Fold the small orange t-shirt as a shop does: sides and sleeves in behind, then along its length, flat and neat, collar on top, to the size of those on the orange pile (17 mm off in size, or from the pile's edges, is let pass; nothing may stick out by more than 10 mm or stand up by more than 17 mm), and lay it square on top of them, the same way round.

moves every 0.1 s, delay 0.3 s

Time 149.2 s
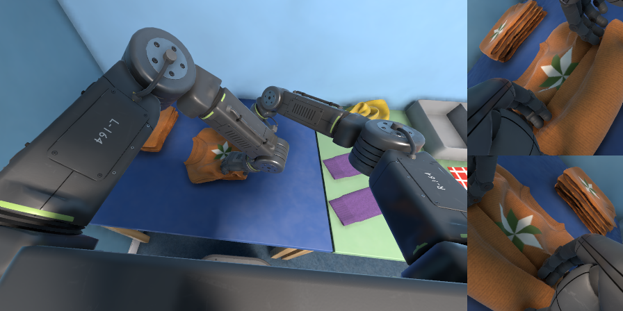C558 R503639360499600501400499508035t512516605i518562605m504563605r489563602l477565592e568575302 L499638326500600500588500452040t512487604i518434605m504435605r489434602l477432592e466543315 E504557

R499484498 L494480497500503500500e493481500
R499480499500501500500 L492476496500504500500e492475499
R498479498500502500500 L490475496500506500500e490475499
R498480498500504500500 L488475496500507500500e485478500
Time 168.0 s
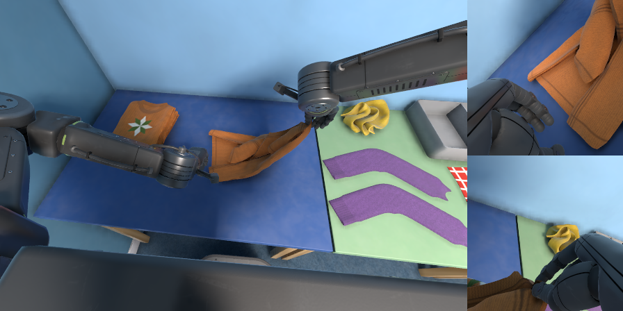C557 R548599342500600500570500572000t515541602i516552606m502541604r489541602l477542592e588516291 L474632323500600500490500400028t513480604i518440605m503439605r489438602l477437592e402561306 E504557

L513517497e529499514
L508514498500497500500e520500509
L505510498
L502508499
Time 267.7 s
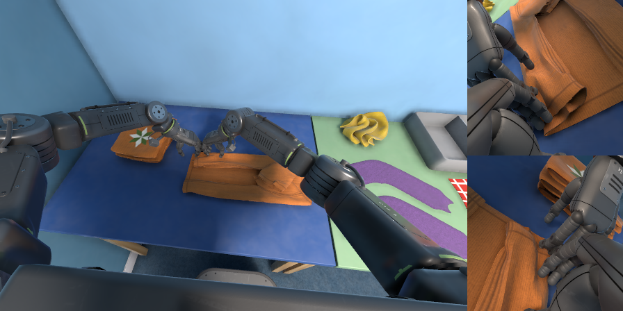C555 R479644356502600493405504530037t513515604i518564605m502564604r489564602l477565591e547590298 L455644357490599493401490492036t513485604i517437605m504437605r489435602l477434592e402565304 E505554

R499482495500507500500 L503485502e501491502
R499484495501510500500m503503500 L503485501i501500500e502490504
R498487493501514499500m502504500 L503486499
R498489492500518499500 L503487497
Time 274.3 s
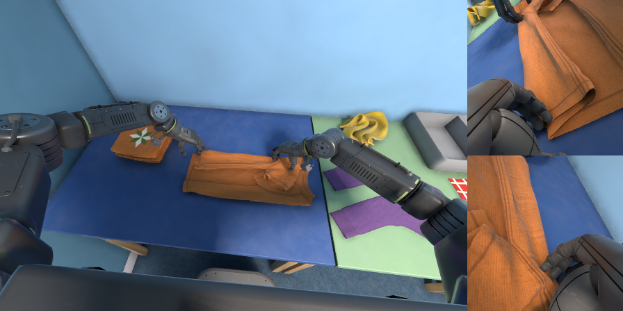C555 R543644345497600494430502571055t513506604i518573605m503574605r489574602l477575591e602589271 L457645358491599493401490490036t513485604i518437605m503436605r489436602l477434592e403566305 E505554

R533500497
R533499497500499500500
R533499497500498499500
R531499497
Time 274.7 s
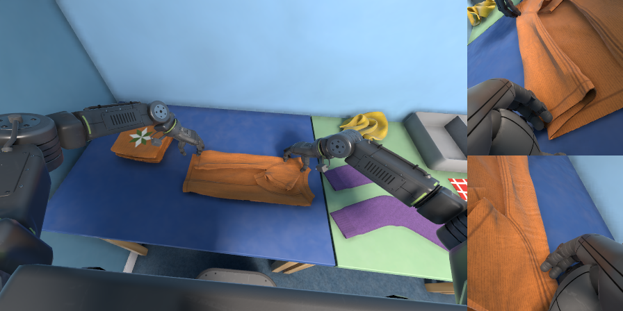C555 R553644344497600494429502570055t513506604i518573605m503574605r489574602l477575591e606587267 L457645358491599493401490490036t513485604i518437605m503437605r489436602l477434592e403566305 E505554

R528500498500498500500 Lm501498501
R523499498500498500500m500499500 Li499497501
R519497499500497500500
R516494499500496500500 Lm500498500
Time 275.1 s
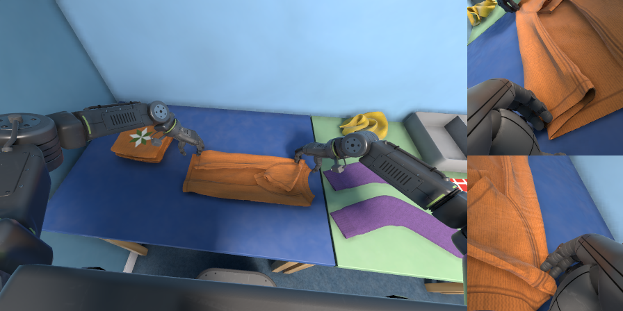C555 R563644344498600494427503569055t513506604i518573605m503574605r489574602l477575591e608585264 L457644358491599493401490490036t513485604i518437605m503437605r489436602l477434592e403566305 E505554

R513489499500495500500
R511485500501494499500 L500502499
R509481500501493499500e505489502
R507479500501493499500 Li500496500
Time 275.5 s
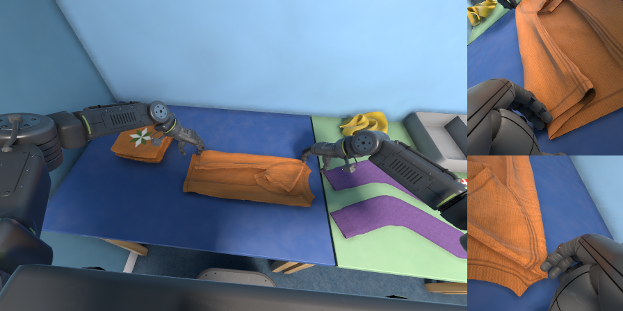C555 R568643344498600494425502566055t513506604i518573605m503573605r489574602l477575591e610583263 L457644358491599493401490490036t513485604i517437606m504436605r489436602l477434592e403566305 E505554

R505479500501493500500
R503480500501493500500 Lm499498500
R502486500
Lm499498501
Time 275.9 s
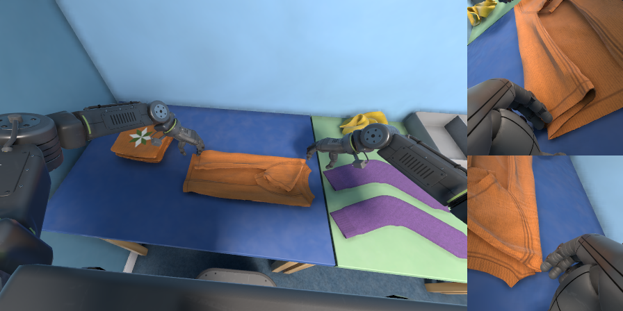C555 R571637344499600495420502560055t513506604i518573605m503573605r489574602l477575591e611580264 L457644358491599493401490490036t513485604i517437605m504436605r489436602l477434592e403566305 E505554

R501496499 Li501496500
Lm500499501
hold
Li500497501
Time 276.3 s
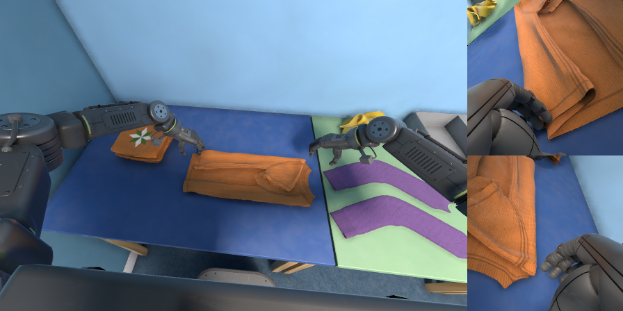C555 R572634344499600495418502557055t513506604i518573605m503573605r489574602l477575591e612579264 L457644358491599493401490490036t513485604i517436605m503436605r489436602l477434592e403566305 E505554

hold
hold
R499500500
R498500501
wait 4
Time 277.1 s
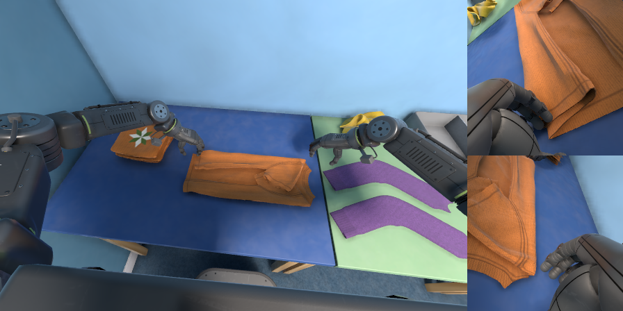C555 R571633344499600495418502557055t513506604i518573605m503573605r489574602l477575591e612579264 L457644358491599493401490490036t513485604i518436606m503436605r489436602l477434592e403566305 E505554

Rt499506500i500495500m500495500r500495500l500494500 L500494498t500501500r501500500l500499500
L501487498i500496500
Rt500506500i500495500m500495500r500495500l500494500 L501480497e496486501
Rt500504500i500495500m500495500r500495500l500496500 L502477497i500500499
R500499498t500504500i500497500m500498500 L504478495i500502499m500501499
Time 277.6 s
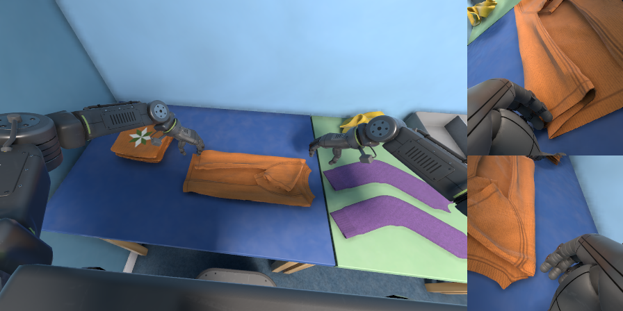C555 R571633344499600495418502557047t512510604i518569605m503569605r489570602l477570592e612579264 L457643358491599493401490490038t513485604i518434606m503435606r490436602l477434592e402565305 E505554

Rt501517498i500491499m500495499r500497500 L507481494i500503500
Rt500502500i500498500m500499500 L511483492500501500500
Rt501513497i500492499m500495499 L514484490
Rt500493501i500503500m500501500 L519485487501501500500
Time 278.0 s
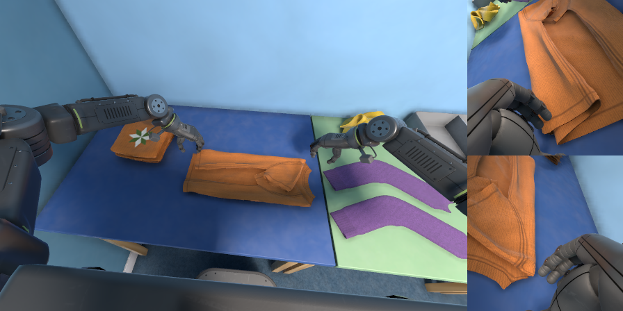C555 R571633344499600495418502557035t513517604i518564605m503565605r489565602l477566592e612579264 L458637357490599493401490490038t513486604i518435605m503436605r490436602l477434592e401560304 E505554

Rm500501500 L523485484501502500500
L529485481502503500500
L533485479e507488506
L538486477502503499500e509488507
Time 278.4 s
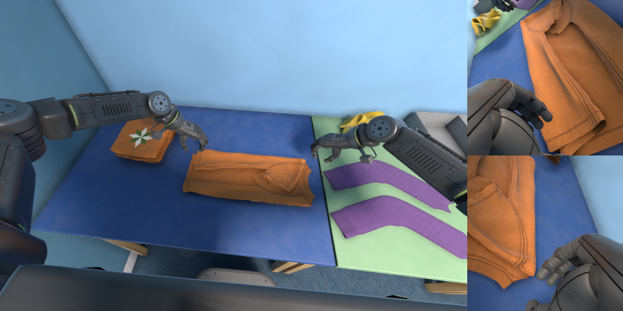C555 R571633344499600495418502557032t513519604i518562605m503563605r489565602l477566592e612579264 L463632353490599494401490491037t513486604i518436605m503436605r490436602l477434592e400557304 E505554

L542487475502503499500e514487510
L546489473502504499500
L548489472502504499500
R498500499501499500500 L550491471502504500500
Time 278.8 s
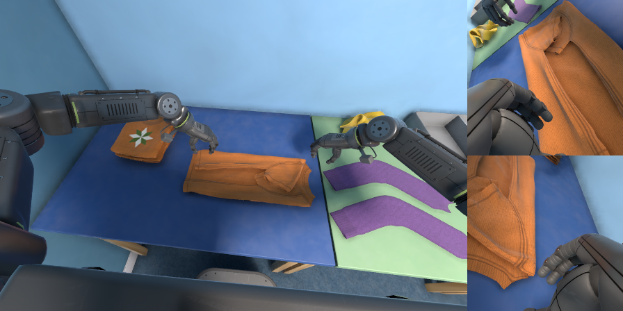C555 R571634344499600495418502557036t513515605i518564605m503564605r489565602l477566592e612579264 L474628347490599496401490494037t513486604i518436605m503436605r490436602l477434592e402554306 E505554

R497500499501497500500 L551492471502504500500e530489516
R496500499501496500500 L550494472501504499500e533491516
R495500500501495501500 L549495473501504499500
R494500500501495501500 L547497475500504499500
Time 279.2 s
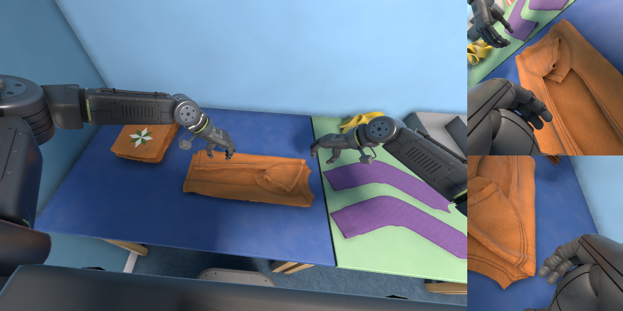C555 R571634344499600496417502556036t513515605i518564605m503564605r489565602l477566592e611579264 L489626339490600499401490498037t513486604i518436605m503436605r490436602l477434592e409550310 E505554

R493501500501494501500 L546499476501504500500
R493501500501493501500 L545500477500504500500
R493501500502493501500 L545501478500504500500e539500510
R493501500502493501500 L545502478500504499500e543501509
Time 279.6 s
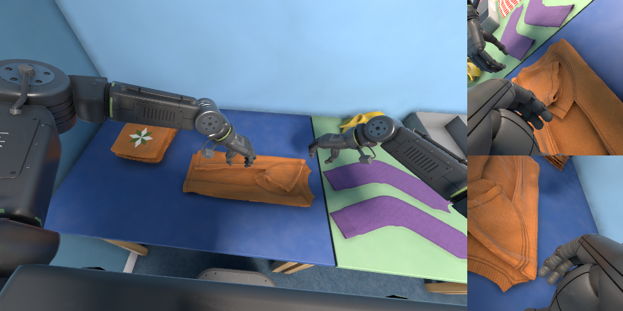C555 R569634344499600497414500552036t513515605i518564605m503564605r489565602l477566592e611580265 L504625331490600500400490502037t513486604i518436605m503436605r490436602l477434592e420548315 E505554

R492501499502492501500 L545503479
R492502499501492501500 L545504479500503499500
R492501500502492501500 L544505480500503499500
R492501500501492502500 L543506480500504499500
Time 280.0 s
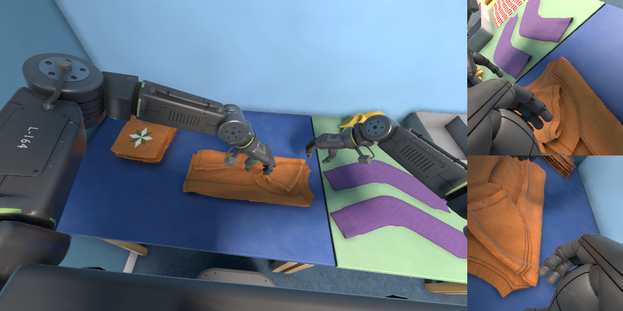C555 R567635344498600498411499545036t513515605i518564605m503564605r489565602l477566592e609581266 L517625325490600501401490506037t513486604i518436605m503436605r490436602l477434592e432548318 E505554

R492501500502492502500 L541507481
R491501500501492502500 L539508482500503500500e539507498
R491502500502492501500 L538508484501503500500
R492501500501492501500 L535508485501503500500
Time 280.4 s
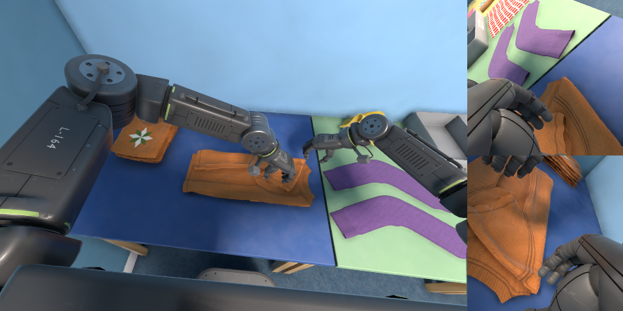C555 R565635345496600499407497537036t513515605i518564605m503564605r489565602l477566592e608582268 L531627319491600501401491510037t513486604i518436605m503436605r490436602l477434592e445550318 E505554

R492501499501492501500 L532509486501503499500e530518495
R492501500501493501500 L529509488500503499500e524525494
R493501500501493501500 L526508489500503499500e520531493
R493501500501494501500 L523508491500503499500e517532492
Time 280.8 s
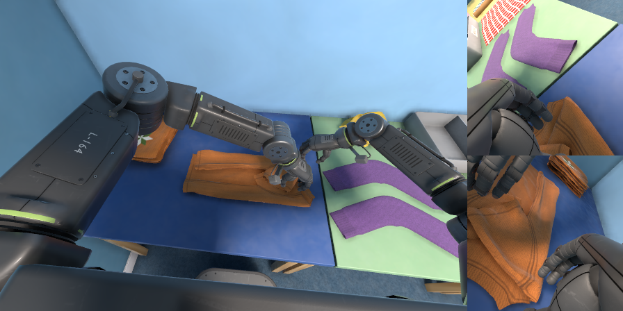C555 R563636345495600500404495529036t513515605i518564605m503564605r489565602l477566592e606583270 L542630315490600501401490513037t513486604i518436605m503436605r490436602l477434592e456553317 E505554

R493501499501494502500 L521510492e515532491
R494501499501495501500 L518513493500502500500e514532490
R495501499501496501500 L514515495500502500500e512531490
L509512496e508523492
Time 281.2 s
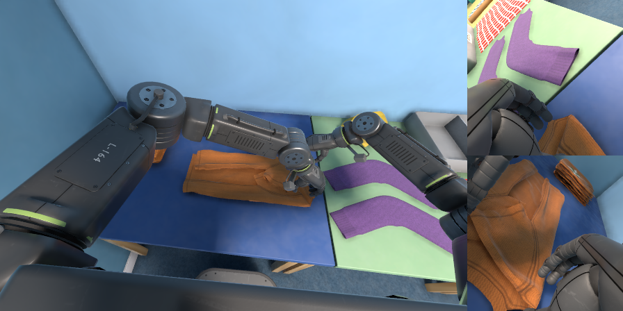C555 R561637345493600501403493522036t513515605i518564605m503564605r489565602l477566592e604584271 L550633312491600501402491516037t513486604i518436605m503436605r490436602l477434592e462562315 E505554

hold
hold
hold
hold
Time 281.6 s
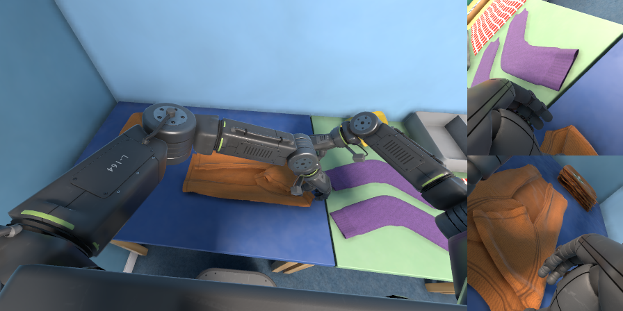C555 R560637345492600501402492519036t513515605i518564605m503564605r489565602l477566592e603584272 L554637311491600501402490518037t513486604i518436605m503436605r490436602l477434592e465569312 E505554

hold
hold
L498499499
R499498499
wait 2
R499499499
hold
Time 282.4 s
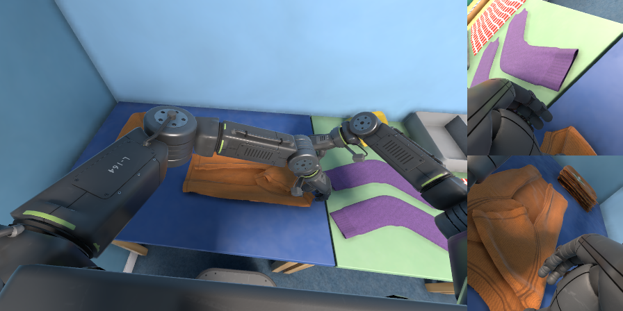C555 R560637345492600501402492519036t513515605i518564605m503564605r489565602l477566592e603584272 L554637311491600501402491518037t513486604i518436605m503436605r490436602l477434592e464569312 E505554

hold
R499504499500499500500 L499504500501501500500
R499508499500498500500 L500509500e501513495
R499513499 L501513500e501518493
R499514499500498500500 L501515500500501500500e502520492
R499515499500498500500 L501515499e503519492
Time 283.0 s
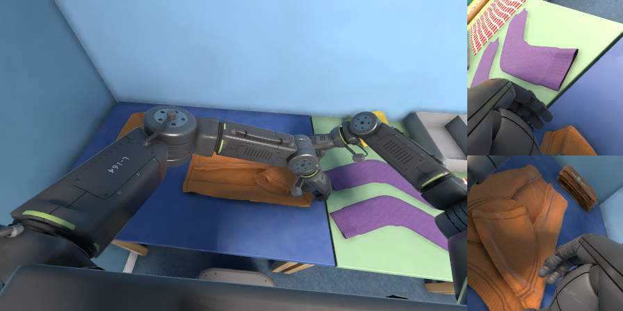C555 R560637345492600501402492519036t513515605i518564605m503564605r489565602l477566592e603585272 L554637311491600502402491518037t513486604i518436605m503436605r490436602l477434592e465570312 E505554

R500514499 L501515499500501500500e503518492
R500512499500498500500 L501512499e502516492
R499508499 L500508499e501515493
R499505499 L499505499e500513494
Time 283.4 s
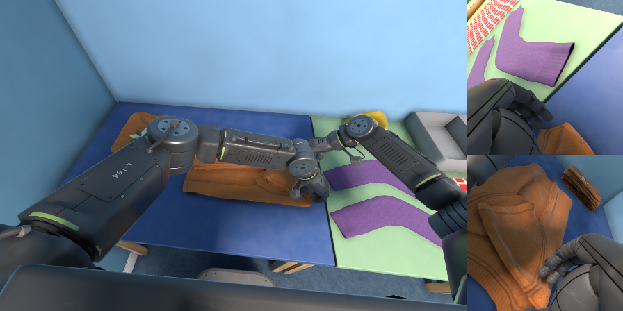C555 R560642345492600501402492516036t513515605i518564605m503564605r489565602l477566592e601587273 L555642311491600502402490519037t513486604i518436605m503436605r490436602l477434592e465576310 E505554

R499504499 L499504499e500513494
R499504499 L499504499e500511495
R499503499 L499504500e500510495
R499503499
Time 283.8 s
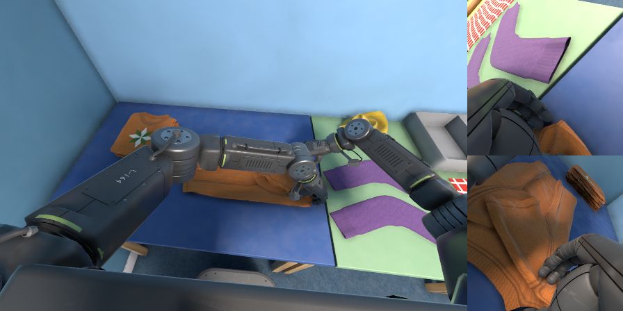C555 R560645345492600501401492515036t513515605i518564605m503564605r489565602l477566592e600588273 L555645311491600502402490520037t513486604i518436605m503436605r490436602l477434592e465581308 E505554

Rt500499500
Li500499500
hold
Ri500501501
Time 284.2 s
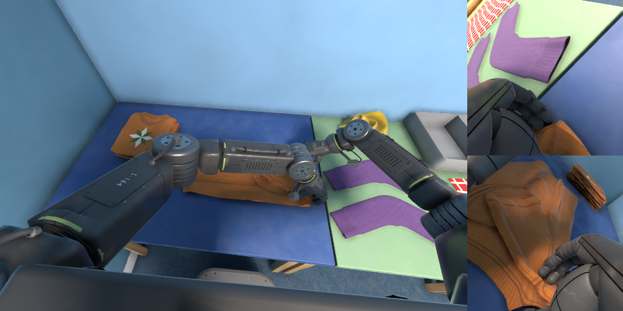C554 R560645346492600501401492515037t513515604i518564605m503564605r489565602l477566592e600588274 L555645312491600502402491520037t513486604i518437605m503436605r490436602l477434592e465583307 E505554

Rm500500501 Li500498501
R499502499500500500500t500502500i500498500m500498500r500497500l500497500 Lt500497501i500501501m500502501r500503500l500503500
R498502499t500504500i500494500m500495500r500495500l500494500 L497503500t500495500i500504500m500504500r500505500l500505500
R497502499m500495500r500495500 L496503500t500495500i500505500m500505500l500505500e498506497
R496502499t500505500i500495500m500495500r500495500l500494500 L495503500t500494500m500505500r500505500l500505500e496509496
R495502500i500494500m500495500r500495500l500495500 L494503500t500495500m500505500r500505500l500505500e495510496
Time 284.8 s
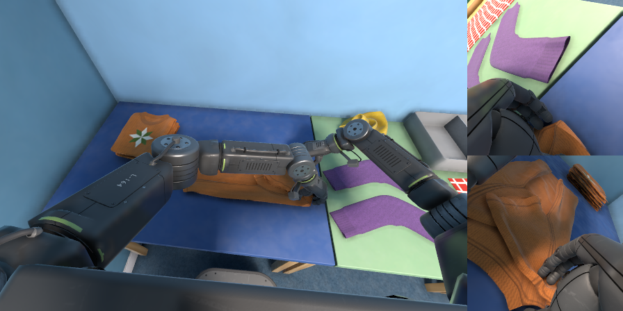C554 R560645346492600501401492515036t513515604i518563605m503563605r489563602l477565592e600588274 L555645312492600502402491520036t513485605i518437605m503437605r490437602l477435592e465583308 E505554

R494502500t500505500i500494500m500495500r500495500l500495500 L493503501t500495500i500505500m500505500r500505500l500505500
R494502500t500505500i500494500m500495500r500494500l500495500 L493503501t500494500i500505500m500505500r500505500l500505500
R495502499t500505500i500493500m500495500r500494500l500495500 L493503501t500494500i500505500m500505500r500505500l500505500
R495502499t500505500i500493500m500495500r500494500l501495500 L493503501t500494500i500506500m500505500r500505500l500505500
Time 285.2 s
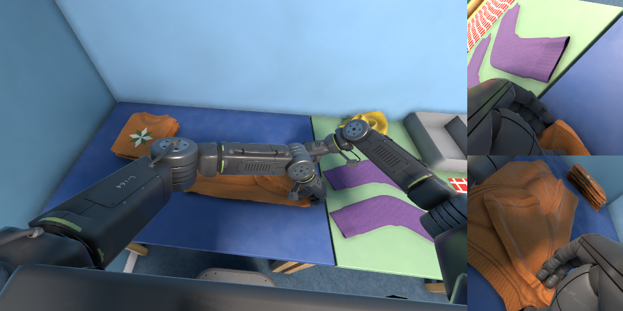C554 R559645346492600501401492515028t513517604i518557606m503558605r489557602l476557592e600588274 L555645312492600502402491520027t512480605i518438605m503443605r490444602l477442592e464585307 E505554

R495502499t500505500i500493499m500495500r500494500l501495500 L493503500t500493500i500506500m500505500r500505500l500505500
R495502499t500505500i500492499m500495500r500494500l500495500 L493503500t500493500i500507500m500506500r500505500l500505500
R496503499t500506500i500492499m500495500r500494500l500495500 L494503500t500493500i500507500m500505500r500505500l501505500
R496503499t500506500m500495500r500494499l500495500 L494503501t500492499i500507499m500506499r500505500l501506500
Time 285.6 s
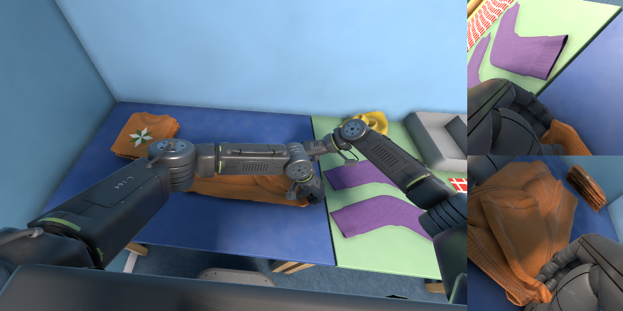C554 R558645346492600501401492515016t513523605i518551606m503552605r489550603l477551592e600588274 L553645312491600502402491520017t513474605i518442606m503448605r490449602l476448592e463585307 E505554

R496503499t500508499i500496499m500495500r500494499l500495500 L494503501t500492499i500508499m500507499r500505500l500506500
R496503499t500509499i500499499m500495500r500495500l500495500 L494503501t500496499i500508499r500506500l500505500
R496503499t500504499m500494500l500495500 Lr500506499l500505500
Rt499506499i500498500m500499500 Li499508499m501502499
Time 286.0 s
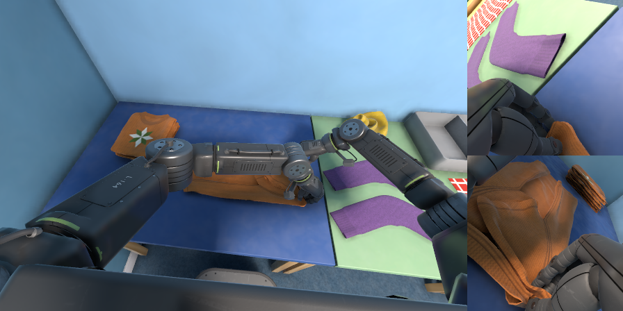C554 R556645346492600501402492515008t513525606i518545606m503546605r489543602l477545592e599588275 L552645312491600502402491520006t513469606i518448606m503453606r490455603l477455592e462585307 E505554

R498503499t501520493i499490497m501496497 Lt501489497i499506498m501504498l500501500
Rt503534484i498483493m501492495 Lt503474489i499513494m501508496r500501500
Rt505541476i498478488m501489494 Lt505462479i499519490m501512494
Rt505539476 Lt506459475i498522489m501514493
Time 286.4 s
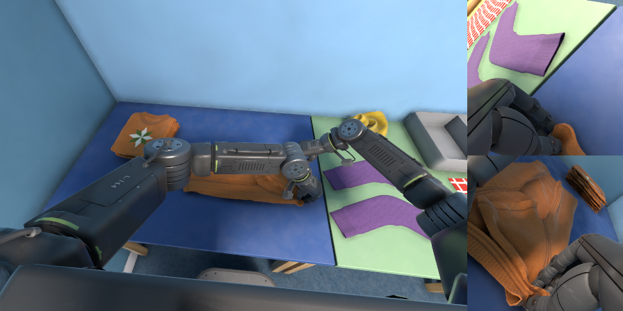C554 R556645346492600501401492515004t513527606i518544606m503543606r489539603l476540592e599588275 L551645312491600502402491520004t513470606i518452607m503454606r490460602l477460592e461585308 E505554

Rt505539476
Rt505539476
Ri498478488 Lt506461475
L498503499
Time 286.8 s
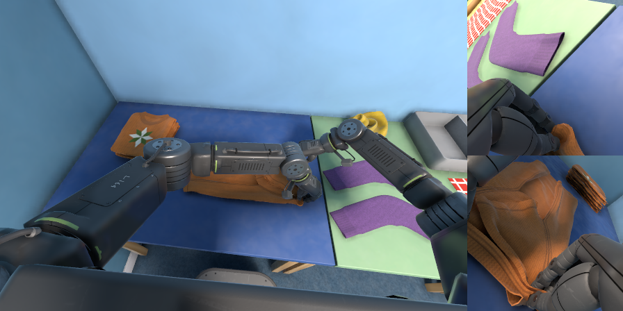C554 R555645346492600501401492515000t513530605i518543606m502543605r489539603l477539592e599588275 L551645313491600502402491520000t512466605i517453606m504454607r489460603l477459592e461585308 E505554

R499502499t505539476i498477488m502489494
R499499499 L497500499
R499495499500500499500 L497496499500499499500
R498491500 L497491499
R497486500t505540476 L496487499
R496483499500500499500 L496483499500499499500
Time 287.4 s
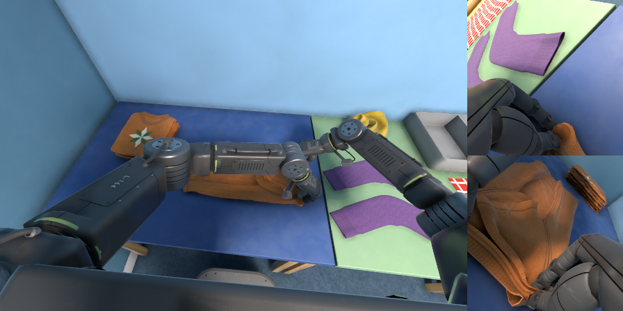C554 R555645346492600501401492515000t513530605i517543606m503543605r489539603l477539592e599588275 L551645312491600502402491519000t513466605i518453606m506454607r489461602l477459592e460585307 E505554

R495481499 L495481499500498499500
R495481499500501498500 L495480499499498498500
R494481500 L494481499
R493481500m501488494 L492482500
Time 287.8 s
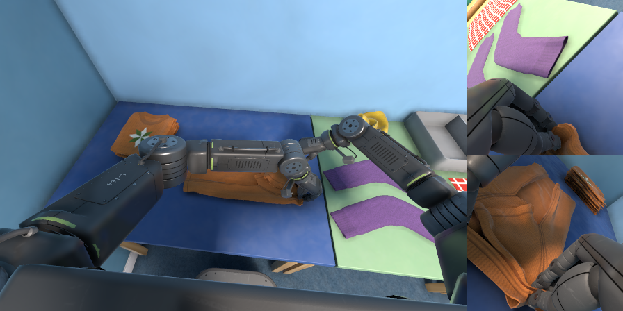C555 R555640346493600501401493515000t513531605i517543606m503543605r489539603l477539592e600587274 L550640312492600502402492518000t513466605i518453606m506453607r490461602l477459592e458584308 E505554

R492482500500501499500 L492482500500499499500
R492484500 L492484500500500498500
R493487499e501493504 L493487500
R495491499 L495491499
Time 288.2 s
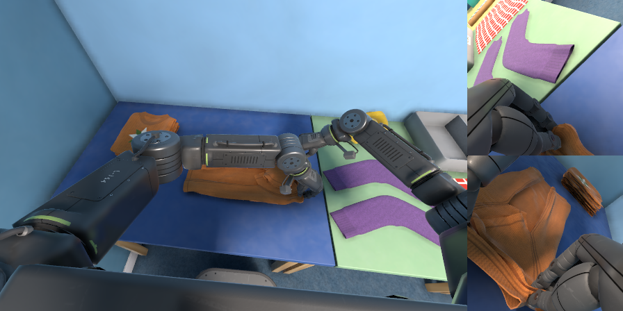C555 R553635346494600501401494516000t513531605i517543606m503542605r489539603l477539592e601585275 L548635312493600501402493517000t513466605i518453606m506453607r490461602l477459592e455582310 E505554

hold
hold
hold
hold
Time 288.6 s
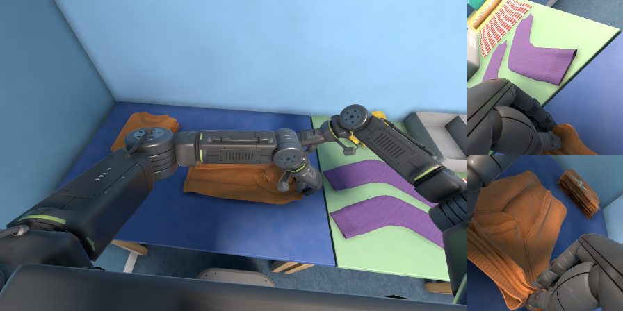C555 R552632346495600501401495516000t513531605i517543606m503542605r489539603l477539592e602583275 L547632312495600501402495517000t513466605i518453606m506453607r490461602l477459592e453581311 E505554

R497495499 L496495500
R494490500500501499500 L494490500500499500500
R492485500 L492485500500499499500
R490482500 L490483500
R489480500 L489481500
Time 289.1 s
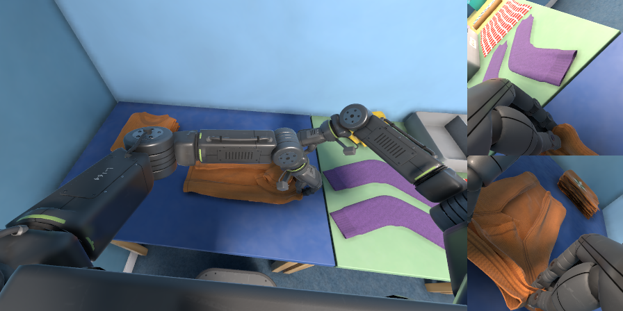C555 R551631346495600501402495516000t513531605i517543606m503542605r489539603l477539592e602583275 L546631312495600501402495517000t513466605i518453606m506453607r490461602l477459592e452580311 E505554

R488479500500500499500 L487480501500500499500
R486479500 L486479500499500498500
R485478501500501499500 L485478501
R483478501500501499500 L483478501499499498500
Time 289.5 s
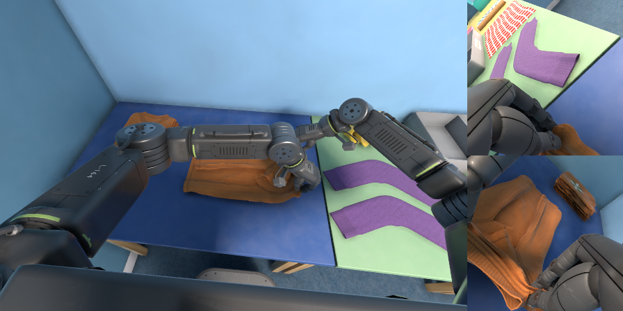C555 R548626346496600501402496517000t513531605i517543606m503542605r489539603l477539592e602581277 L543625313496600501401496516000t513466605i518453606m506453607r490461602l477459592e448578312 E505554

R482478501 L482479501500499498500
R481479501499501499500 L481479501500499498500e478490503
R479480501e494488513 L480480501500499498500e478489503
R477481501500501498500e494484515 L478481501500499498500
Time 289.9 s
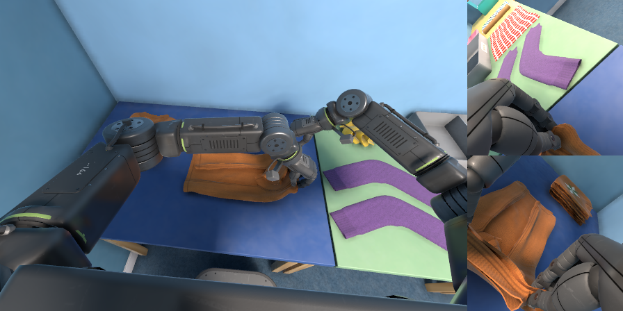C555 R544619347497600501402497518000t513531605i517543606m503542605r489539603l477539592e601579279 L539619313498600500401498516000t513466605i518453606m506453607r490461602l477459592e443576313 E505554

R475480502500501498500e493484516 L476481501499499498500
R474480502 L473481502499499498500
R472480502500501498500 L471481502499499497500
R470481502 L469481502
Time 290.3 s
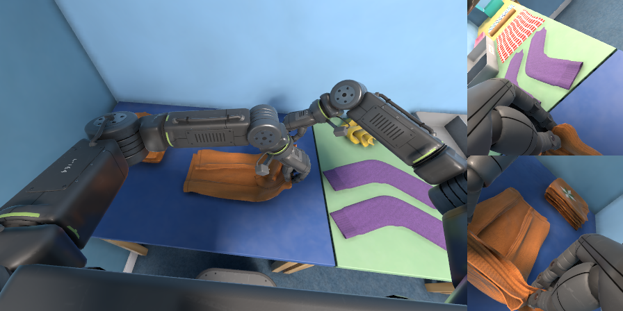C555 R537613348498600500402498519000t513531605i517543606m503542605r489539603l477539592e600575283 L533613314500600500401500514000t513466605i518453606m506453607r490461602l477459592e436573314 E505554

R467482502500501498500 L468482502500499497500
R466482502500501498500e481488520 L467482503500499497500
R465483502500501498500e482483520 L466484503500499497500
R465485503500501498500e480484520 L465486503499499497500
